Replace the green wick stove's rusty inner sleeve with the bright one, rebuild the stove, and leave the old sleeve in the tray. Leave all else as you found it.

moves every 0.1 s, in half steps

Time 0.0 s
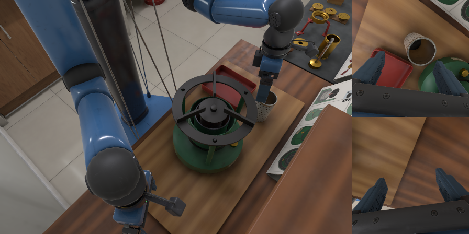C560 R477638269507599491487492401094e438605342 L561638356507599486464489407094e512605426

hold
B496500500
B485498500
B471497500
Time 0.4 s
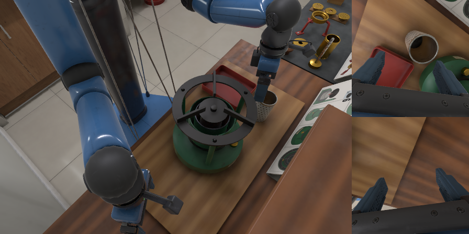C560 R476639270506599492487493401094e436605344 L560639357506599486464489407094e510605427

L491494505 B458496500
B449495500
B443494500
B442494500
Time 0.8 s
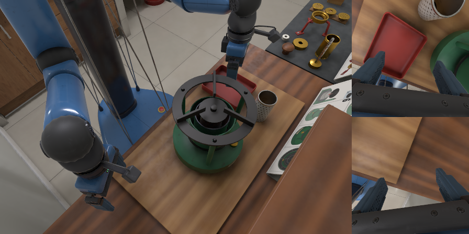C560 R454638285507599491487492401094e418605356 L538638372507599486464489407094e492605440

B445494500
B452495500
B461496500
B474498499
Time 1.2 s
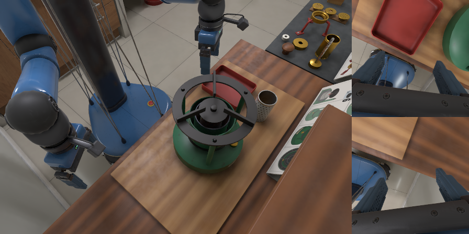C560 R437638297507599491487492401094e400605368 L521638383507599485464489407094e474605452

B488499499
hold
hold
hold
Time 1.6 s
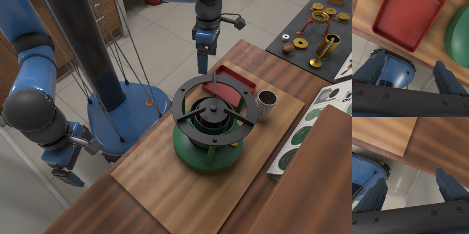C560 R437639297507599491487492401094e398605370 L521639383506599486464489408094e472605454

hold
hold
hold
R499498501
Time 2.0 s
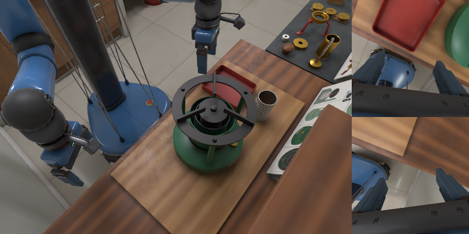C560 R436638297507599491486492401094e398605370 L520638384507599486464489408094e472605454

hold
hold
R516496502503496497460
R531490506504492493460
